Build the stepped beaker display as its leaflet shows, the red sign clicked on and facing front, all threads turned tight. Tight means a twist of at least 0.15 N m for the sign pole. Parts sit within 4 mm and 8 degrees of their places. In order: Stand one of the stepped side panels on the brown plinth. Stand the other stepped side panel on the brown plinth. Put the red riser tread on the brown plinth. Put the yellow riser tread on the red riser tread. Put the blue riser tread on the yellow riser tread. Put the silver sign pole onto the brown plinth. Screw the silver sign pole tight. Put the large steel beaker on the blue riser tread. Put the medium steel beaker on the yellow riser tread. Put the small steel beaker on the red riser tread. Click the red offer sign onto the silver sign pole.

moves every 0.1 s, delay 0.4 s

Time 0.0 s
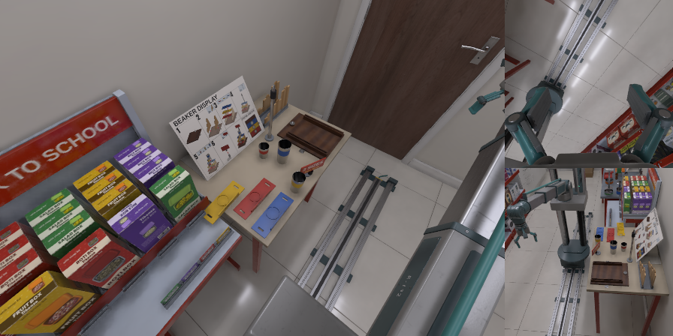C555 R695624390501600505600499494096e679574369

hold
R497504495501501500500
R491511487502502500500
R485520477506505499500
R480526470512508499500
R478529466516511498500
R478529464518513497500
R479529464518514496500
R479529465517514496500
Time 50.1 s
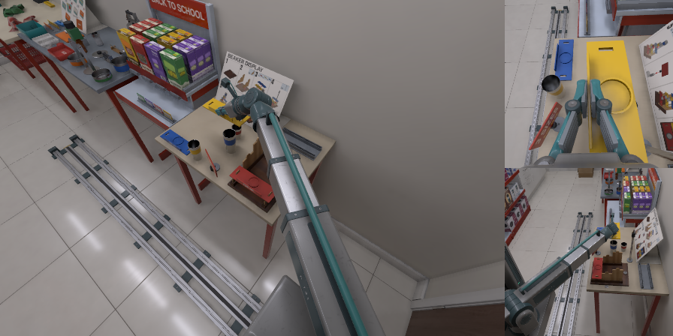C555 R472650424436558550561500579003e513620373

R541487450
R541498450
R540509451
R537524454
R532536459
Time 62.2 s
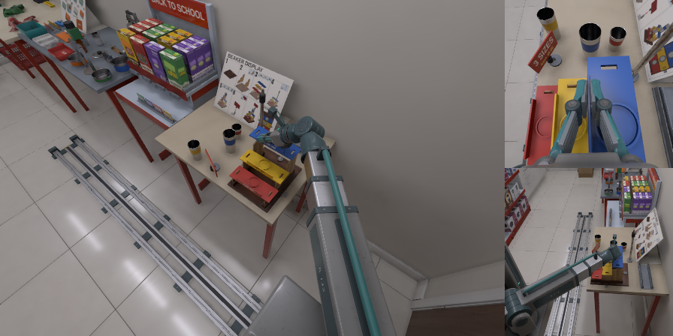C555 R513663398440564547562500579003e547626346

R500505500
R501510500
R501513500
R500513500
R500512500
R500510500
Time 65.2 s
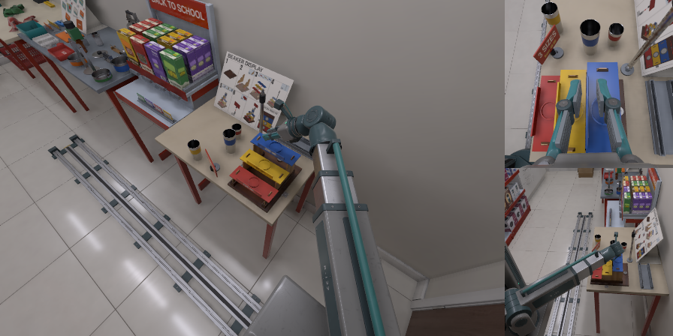C555 R519652396442570542558500581020e552615347

R495472537492488483500
R494475540493488483512
R494480542493489483500
R493484545494489482510
R493492546494489482500
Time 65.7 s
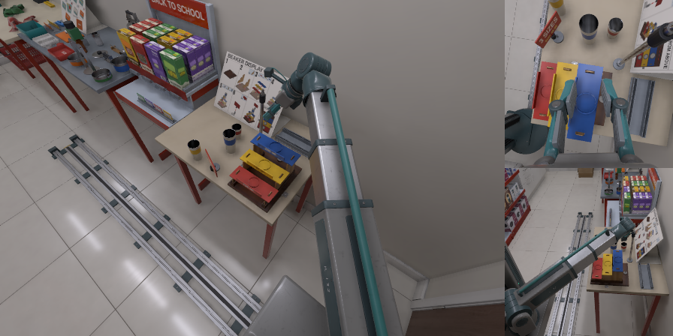C555 R519636408456587521544500590038e545592371

R492499546495489482500
R494509544496489482500
R494517540497490484500
R495523529498493488500
R497524518499492493500
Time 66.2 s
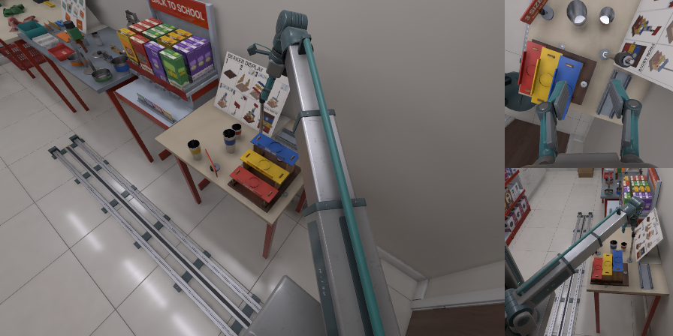C555 R516627426478597506527500596056e531578399

R499517508500477497500
R500508503501458499500
R500502501501444500500
R500500500500438500500
R500500500500437500500
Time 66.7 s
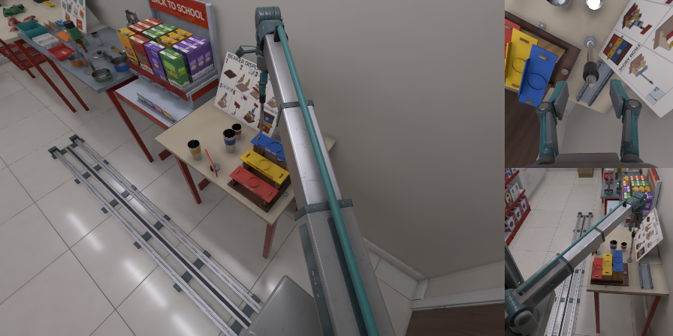C555 R514634442499600499514501599056e518583418

R500500500500437500500
R500500500500437500500
R500500500500437500500
R500500500500437500500
R500500500500437500500
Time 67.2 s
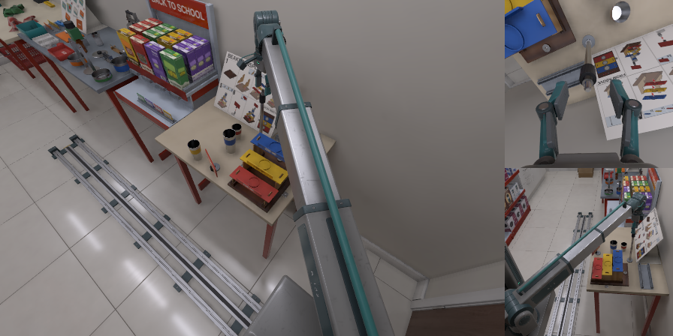C555 R514636443500600500440500580056e518585419

R500500500500437500500
R500500500500437500500
R500500500500437500500
R500500500500437500500
R500500500500437500500
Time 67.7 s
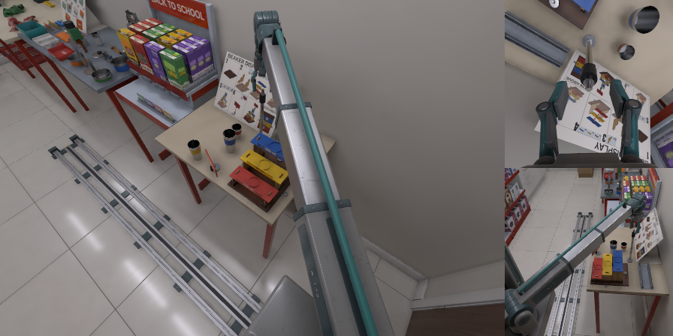C555 R514636443500600500400500497056e518585418

R500500500500437500500
R500500500500437500500
R500500500500437500500
R500500500500437500500
R500500500500440500500
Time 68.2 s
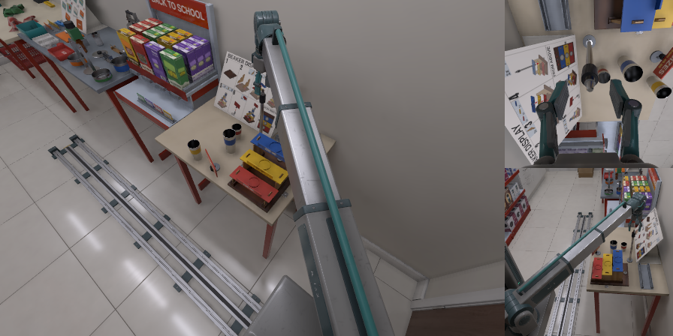C555 R514636443500600500445500416056e518585419

R500500500500458500500
hold
R500500500500494500500
hold
hold
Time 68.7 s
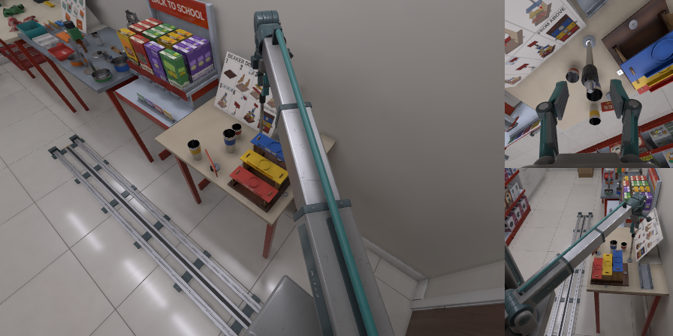C555 R514636443500600500536500407056e518585419

R500509499
R500519498
R500527498
R500528499
R500524500
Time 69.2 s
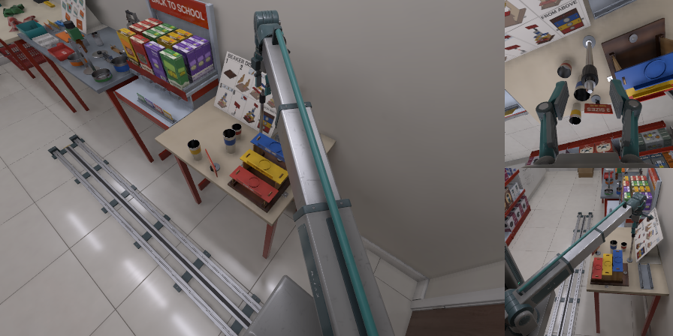C555 R514636443500600500553500415056e518585419

R500519500
R500511500
hold
hold
R500500500501500500460
